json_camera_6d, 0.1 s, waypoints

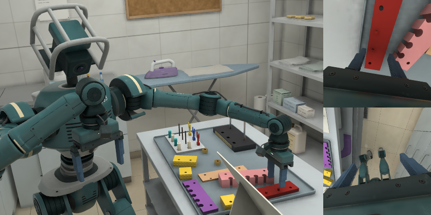R -158 157 878, 6 94 33, -75 26 -60, 110. L 409 256 1197, 6 94 33, -28 -30 91, 56. Base. Camera 1573, -6 -94 -33
{"right": {"position": [-0.158, 0.157, 0.878], "rotation": [0.656, 0.211, -0.725, -0.752, 0.264, -0.604], "gripper": 0.110}, "left": {"position": [0.409, 0.256, 1.197], "rotation": [-0.957, 0.143, -0.251, -0.283, -0.298, 0.911], "gripper": 0.056}, "base": [0.000, 0.000, 0.000]}

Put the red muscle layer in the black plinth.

{"right": {"position": [-0.158, 0.158, 0.878], "rotation": [0.656, 0.211, -0.725, -0.752, 0.264, -0.604], "gripper": 0.110}, "left": {"position": [0.414, 0.251, 1.196], "rotation": [-0.960, 0.148, -0.239, -0.274, -0.303, 0.913], "gripper": 0.064}, "base": [0.000, 0.000, -0.001]}
